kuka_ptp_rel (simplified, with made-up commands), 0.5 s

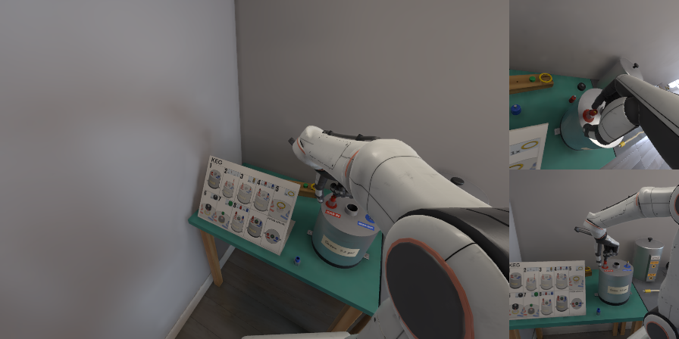R joints 2 -4 118 -60 67 70, 538 -130 261, 1 -1 -100, 36 -93 1, 24, tips 22 37 177, 22 103 179, 9 62 105, -14 57 93, -30 56 85. Torso joints 467. Base. Camera 28 154 787, 79 -3 -61, -4 -100 0

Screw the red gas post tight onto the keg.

PTP_REL {A1 0.57, A2 -0.20, A3 0.26, A4 0.15, A5 -0.46, A6 -0.28}
GRIP(21.7)
SET_index({index_x -0.2, index_y -4.5, index_z -1.1})
